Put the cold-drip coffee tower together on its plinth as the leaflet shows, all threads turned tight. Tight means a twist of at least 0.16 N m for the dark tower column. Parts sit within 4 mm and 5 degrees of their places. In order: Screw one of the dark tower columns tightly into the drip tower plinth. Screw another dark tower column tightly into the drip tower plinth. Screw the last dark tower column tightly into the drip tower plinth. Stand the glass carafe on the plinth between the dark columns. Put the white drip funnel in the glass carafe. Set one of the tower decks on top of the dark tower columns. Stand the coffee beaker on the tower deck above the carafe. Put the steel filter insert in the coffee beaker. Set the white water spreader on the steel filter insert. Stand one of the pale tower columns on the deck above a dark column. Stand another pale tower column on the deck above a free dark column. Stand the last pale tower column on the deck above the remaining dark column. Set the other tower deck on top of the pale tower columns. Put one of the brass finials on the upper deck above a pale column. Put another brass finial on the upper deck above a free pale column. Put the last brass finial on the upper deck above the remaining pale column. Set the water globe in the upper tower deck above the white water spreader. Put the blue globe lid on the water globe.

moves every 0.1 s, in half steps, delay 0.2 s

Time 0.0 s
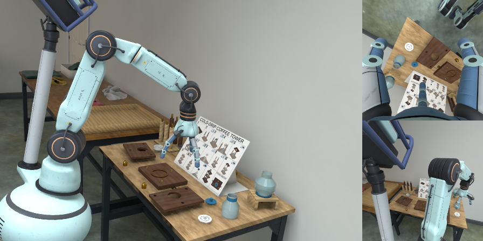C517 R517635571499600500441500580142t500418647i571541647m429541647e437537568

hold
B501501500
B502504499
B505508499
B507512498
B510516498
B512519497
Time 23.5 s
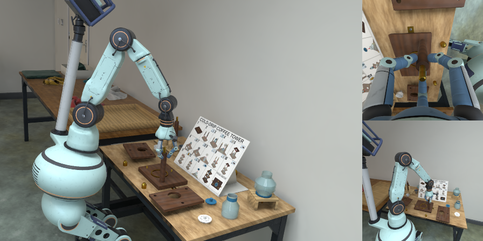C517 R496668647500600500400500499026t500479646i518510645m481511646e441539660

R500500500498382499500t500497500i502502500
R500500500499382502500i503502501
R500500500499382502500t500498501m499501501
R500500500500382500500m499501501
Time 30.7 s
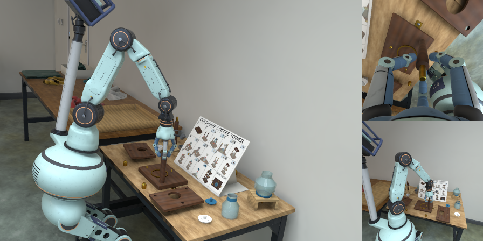C517 R496668647500600500423500437032t500476646i521512646m480512646e441539660

R500500500499382502500m499500500
R500500500497384501500
R500500500500382500500
R500500500500382500500
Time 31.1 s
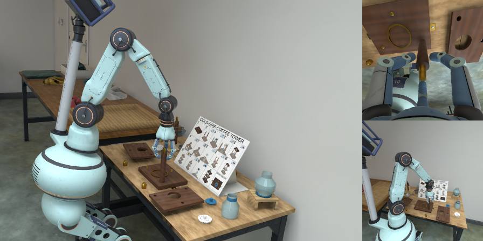C517 R496668647500600500501500400034t500475646i522512646m478512647e441539659

R500500500500382500500
R500500500500382500500
R500500500500382500500
R500500500498382499500
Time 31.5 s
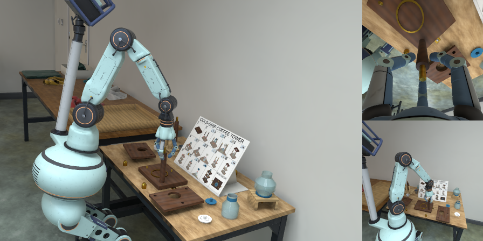C517 R496668648500600500578500438034t500475646i522512646m478513647e441539660

R500500500498382499500
R500500500499382502500
R500500500499382502500
R500500500500382500500
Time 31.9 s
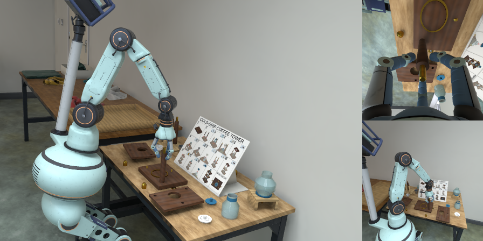C517 R496668648500600500597500523034t500475646i522512646m478513647e441539660

R500500500498382499500
R500500500498382499500
R500500500499382502500
R500500500499384502500
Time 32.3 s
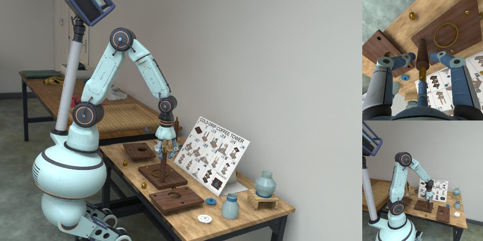C517 R496668647500600500543500590034t500475646i522512646m478513647e441539660

R500500500500382500500
R500500500500380500500
R500500500498382499500
R500500500498392499500
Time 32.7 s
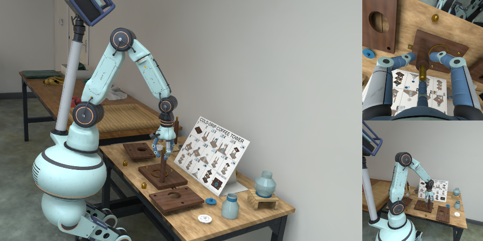C517 R496668648500600500468500595034t500475646i522512646m478513647e441539659

R500500500500432500500
R500500500500476500500
hold
hold
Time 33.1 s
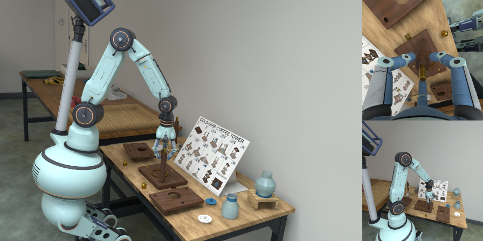C517 R496668647500600500412500547034t500475646i522512646m478513647e441539660

R500500500500498500500t500511500i491495500m510494500
hold
Rt500503500i496498499m504498499
R500500500500512500500t500511494i483490490m517490490
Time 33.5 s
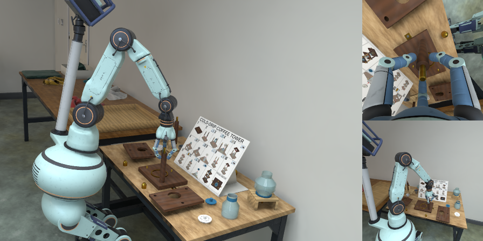C517 R496668647500600500411500546026t500480646i518511647m482511647e441539660

R500502500500554500500t500523485i470483477m530483476
R500500500502596501500t500530480i464479469m536479468
R500498500503614499500i463480468m536479468
R500498500500618500500
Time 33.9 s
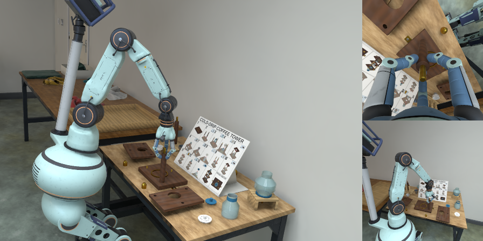C517 R496668647500600500421500561021t500482646i517509646m484510646e441539660

R499498502500620500500m535478468
R499498502500620500500
R500498500500620500500m535478469
R500498500501620498500
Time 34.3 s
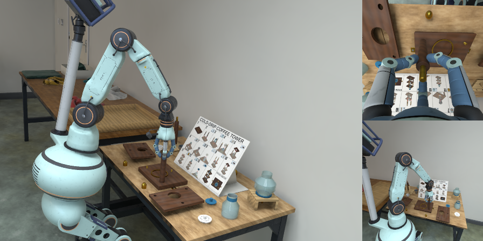C517 R496669647500600500507500600020t500483645i516508645m485510645e441539659

R500498500501618498500
R500498500502618501500
R502498501502620501500
R500498500501620498500
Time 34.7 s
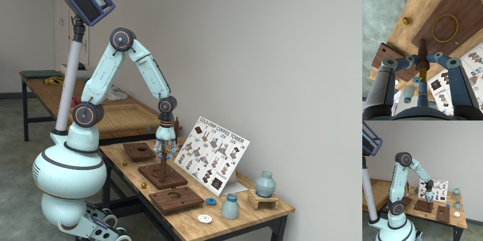C517 R496669647500600500582500557020t500483645i516508645m485510646e441539660

R500498500501620498500
R502498501500620500500
R502498501500618500500i463481469m535477469
R500498500501618498500
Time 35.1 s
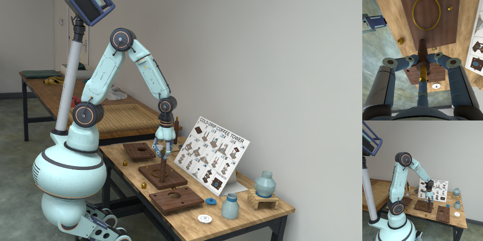C517 R496669647500600500595500470020t500483645i516508645m485510646e441539659

R500498500501620498500
R500498500502620501500
R501498498502620501500
R501498498500620500500
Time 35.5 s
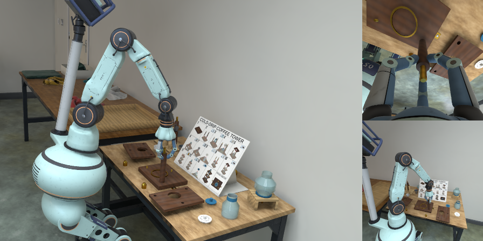C517 R496669648500600500537500407020t500483645i516509645m485510646e441539660

R500498500500618500500
R500498500501618498500
R500498500500618500500
R500498500500620500500
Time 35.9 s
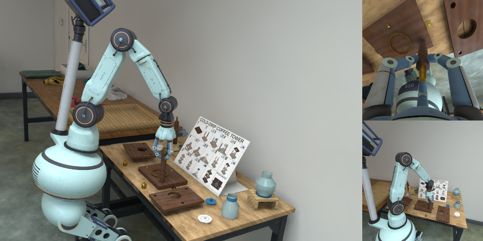C517 R496669648500600500451500413020t500483645i516509645m484509646e442539659

R500498500500620500500
R498498499500612500500
R498498499500568500500i463482469m535477468
R500498500500526500500
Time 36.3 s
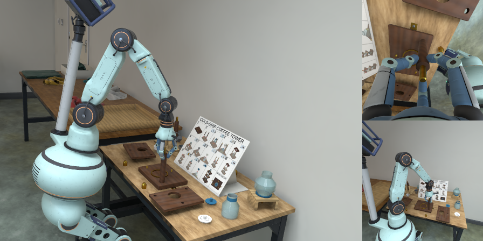C517 R496669647500600500401500484020t500483645i516509645m485509646e442539659

hold
hold
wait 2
R498496499
hold
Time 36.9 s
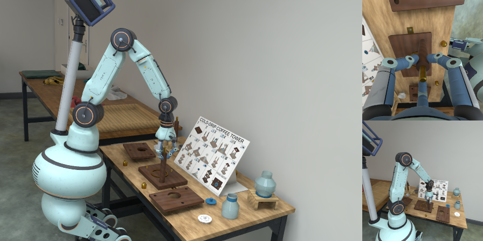C517 R496669647500600500400500505020t500483645i516509645m484509646e442539659

hold
R500496500500498500500t500522487i470485479m528481478
R500496500500496500500t500508497i489495495m511493495
R498496499500494500500t500499500i501500500m499500500
R500496500500488500500t500497500i503501500m498502500
R499498502498452499500t500496500i504502500m497502500
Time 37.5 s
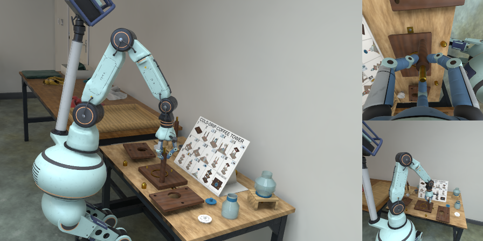C517 R496669647500600500400500503021t500482645i516509645m484509646e442539659

R499498502498412499500t500497499m498502499
R500500500500396500500
R501500498500394500500t500498500i502501500m498502500
R500500500500392500500t500498501i502501500m498502500
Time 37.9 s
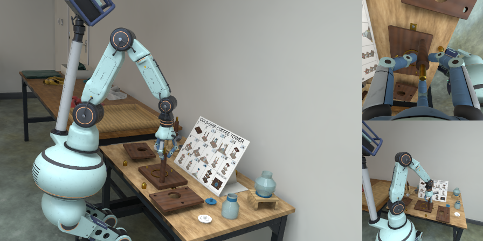C517 R496668648500600500405500467029t500478645i519511646m480511646e441539660

R500500500500392500500t500497502i502501501m498501501
R500500500500392500500t500498501i502501501m498501501
R500500500500392500500
R500500500497392501500
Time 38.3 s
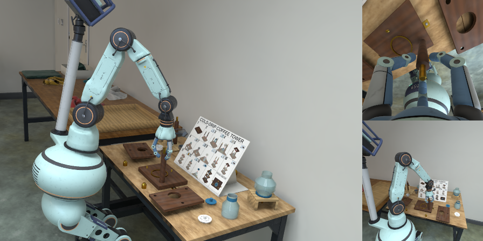C517 R496668647500600500458500409034t500475646i521512646m479513646e441539659

R500500500498392499500
R500500500500392500500
R500500500499394502500
R500500500499394502500
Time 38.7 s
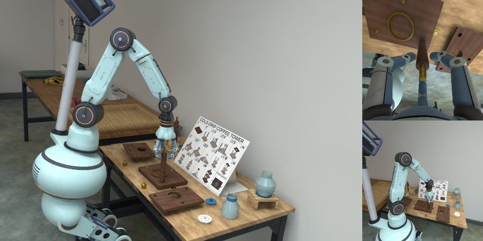C517 R496668648500600500538500407036t500474646i522513647m477513647e441539660

R500500500500392500500
R500500500500390500500
R500500500500400500500
R500500500500438500500
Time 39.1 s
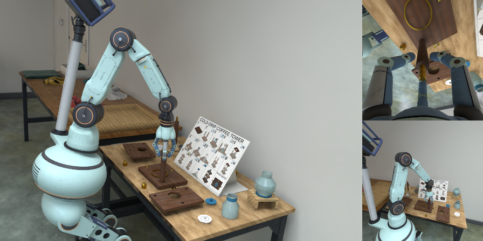C517 R496668647500600500589500454036t500474646i523513647m477513647e441539660

hold
hold
hold
hold
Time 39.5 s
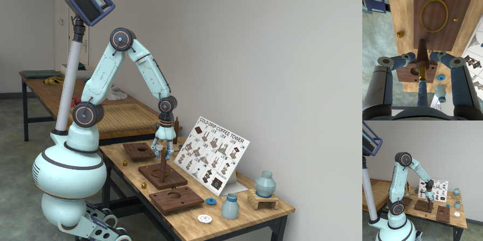C517 R496668647500600500599500511036t500474646i523513647m477513647e441539659

hold
R500502500
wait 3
R500500500500496500500t500511500i490494500m510494500
hold
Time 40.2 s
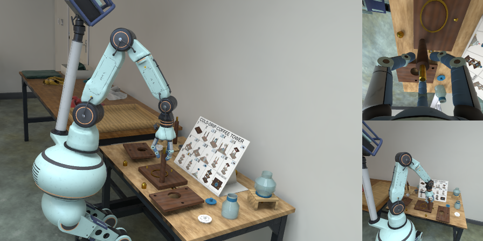C517 R496669647500600500599500511036t500474646i523513647m477513647e441539659

Rt500504499i495497498m505497498
R500500500500510500500t500512493i483490489m517490489
R500502500500550500500t500524485i470483477m530483477
R500500500500590500500t500530480i463480468m536479469
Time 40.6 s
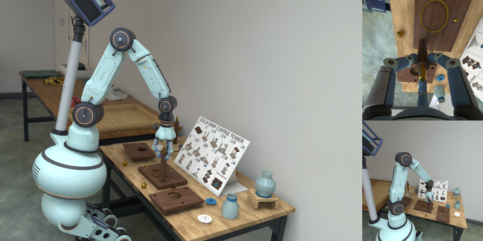C517 R496668647500600500599500511024t500480647i517510647m483510647e441539659

R500498500500608500500t500530480i463480468m536479469
R500498500500614500500
R500498500500614500500t500529481
R500498500501612498500
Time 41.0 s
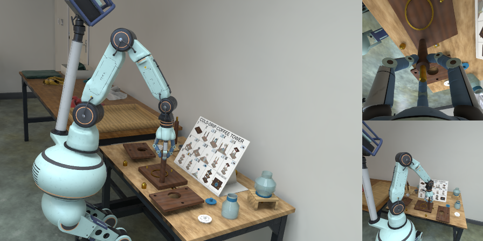C517 R496669647500600500585500448020t500482645i516508645m485509645e442539659

R500498500501612498500
R501498498502614501500m535478469
R501498498502614501500
R500498500500604500500
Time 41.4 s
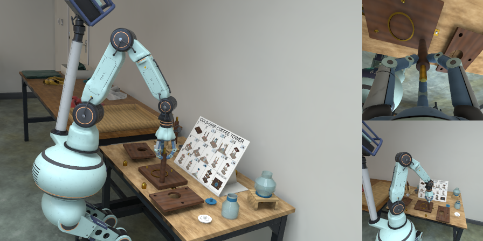C517 R496669647500600500528500404020t500482645i516508645m485509645e441539660

R501498498500566500500
R503496499500524500500i459484468m530475471
Ri458487468m528473472
hold
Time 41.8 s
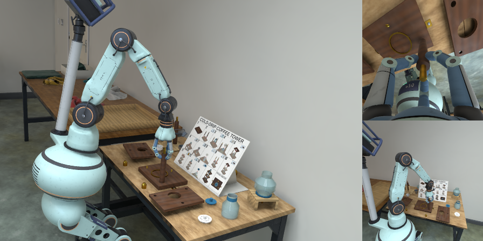C517 R496669648499600500459500409020t500482645i519504645m489512645e442540659

R503496497499504497500
R503496497499520497500i457488467m528471471
R503496499500532500500
R503496497500524500500
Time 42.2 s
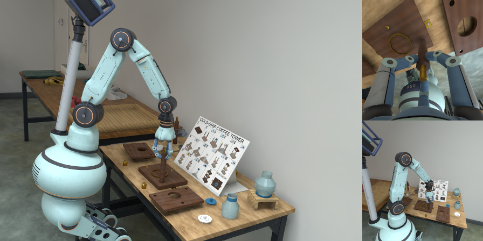C517 R496669648500600500455500411020t500482645i519504645m489512645e441539659

R503496497500510500500t501529481i456489467m527470471
hold
Rt501529481i456490467m526469470
R501498498500504500500
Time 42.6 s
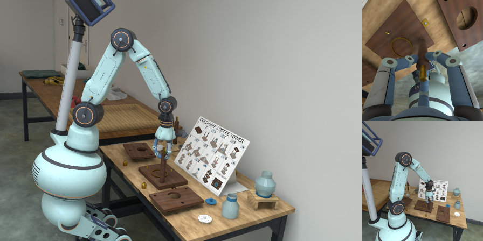C517 R496669648500600500443500418020t500482645i519504645m489512645e442539659

R501498498500520500500
R501496498500534500500t501530481i456491467m526468470
R501496498500526500500t501530481
Rt501529481i455492467m525466470
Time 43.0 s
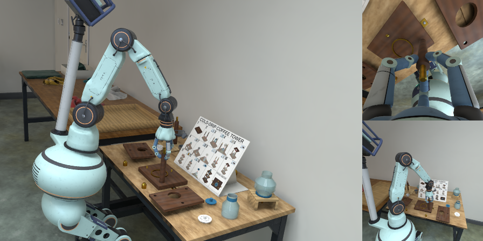C517 R496669648499600500435500424020t500482645i519504645m488512645e442539659

Rt501530480i455493467m525465469
Rt502530480i457494468m526464468
Rt501523486i464493475m525471475
Rt500508497i488497495m509491495
Rt500499500i501500500m499500500
Rt500497500i502502500m497501500
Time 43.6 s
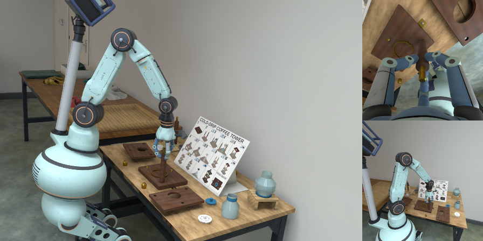C517 R496669647499600500430500428020t500482645i517503645m488513645e442540659

Rt500496500i503503500m496502500
Rt500493500i505507500m491501500
Rt500493501i506509501m492500501
Rt500496501i503507501
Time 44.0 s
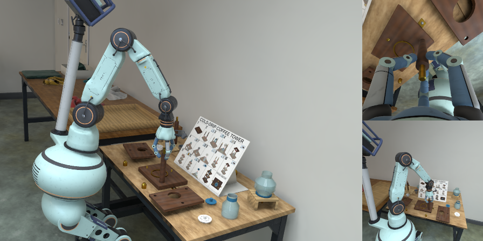C517 R496669647499600500430500429028t500478645i521505646m484515646e441539659

Ri500504501m497499501
hold
Ri499501500
hold
hold
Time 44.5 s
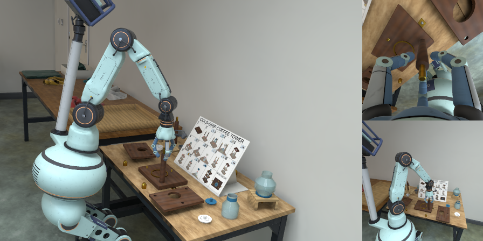C517 R496669647499600500430500429039t500473647i524513647m477514647e441539659

R500478500t500496500i504502500m496502500
R500454500
R500438500
R502436505
R509452525500494500500
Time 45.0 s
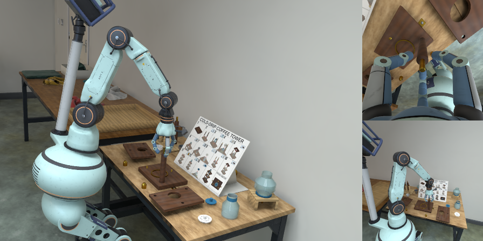C517 R496664647500600500430500429044t500470647i526515647m474515647e437538660

R517474551500488500500
R529488584500480500500
R537494612500470500500
R542498625500458500500
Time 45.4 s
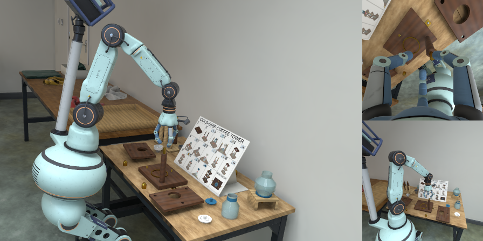C517 R498653653500600500433500426047t500469647i527515647m473516647e431536661

R541500627502450501500
R539504628502438501500
R536504629503428499500
R533504632503418499500
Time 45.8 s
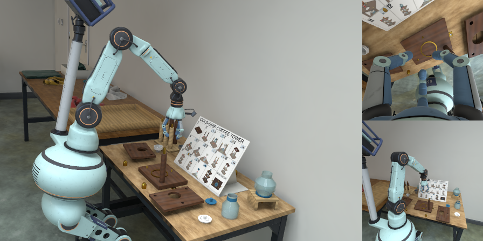C517 R507653682499600499463499407047t500469647i527515647m473516647e437538666

R528504632503410499500
R520504631502408501500
R515504633502406501500
R510504635503406499500
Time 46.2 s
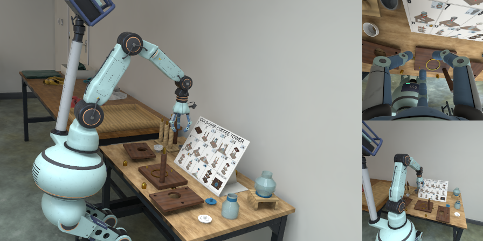C517 R512653707500600499516499401047t500469647i527515647m473516647e446544675

R505504635503406499500
R500504633500414500500
R495504633500424500500
R491504633503436499500
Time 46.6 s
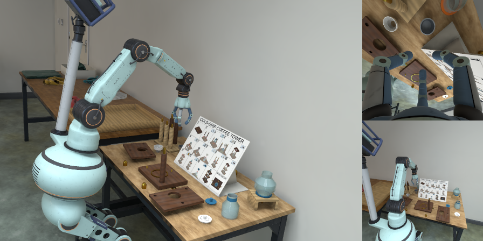C517 R514654739500600499581500441047t500469647i527515647m473516647e453553688

R488502630503446499500
R486502629502456501500
R488504625502466501500
R490504600503476499500
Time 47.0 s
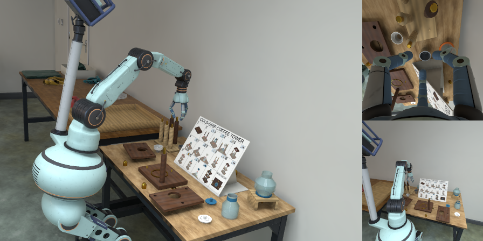C517 R511654768500600499599500484047t500469647i527515647m473516647e456565703

R493502567503486499500
R498500534
hold
R502500501500500500500
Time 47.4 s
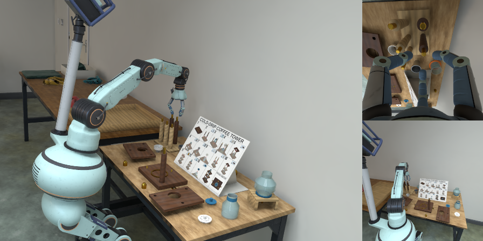C517 R509655786500600500600500500047t500469647i527515647m473516647e458581717

hold
R500500500
R500500500
R500512500
R500524500
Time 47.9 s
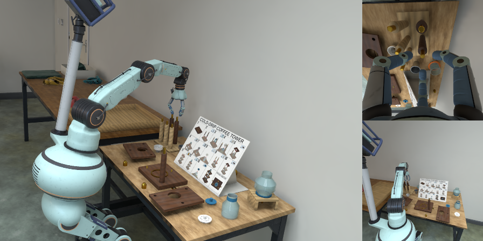C517 R509655788500600500600500500047t500469647i527515647m473516647e458583718

R501536498
R501542498
R500542500
R499542502
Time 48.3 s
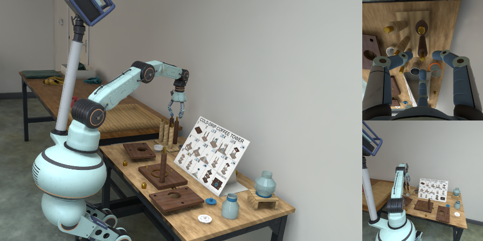C517 R509660788500600500600500500047t500469647i527515647m473516647e458584718

R500540500
R500534500
R500522500
hold
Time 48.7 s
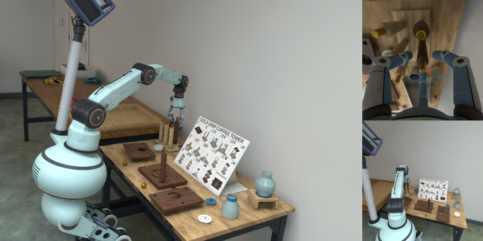C517 R509668788500600500600500500047t500469647i527515647m473516647e459587719

hold
hold
Rt500512500i489494500m511493500
hold
R500498500t500512500i489494500m511493500
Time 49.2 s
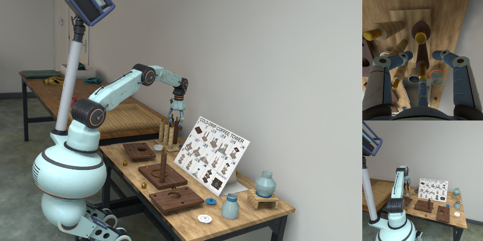C517 R509672788500600500600500500047t500469647i527515647m473516647e459588720

Rt500504499i495497498m505497498
Rt500515493i482489489m518489489
Rt500526485i468482476m531482476
Rt500532479i462479467m537479467
